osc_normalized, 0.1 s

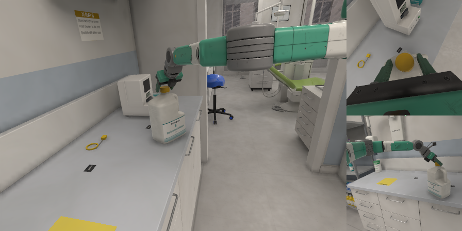R 652 -212 1168, 46 -54 -70, -77 -64 0, 66. Base. Camera 374 657 1399, 25 -89 -38, -97 -24 -8

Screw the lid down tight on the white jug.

[0.000, -0.002, -0.002, 0.004, 0.000, 0.199, -0.19, 0.000, 0.000, 0.000]
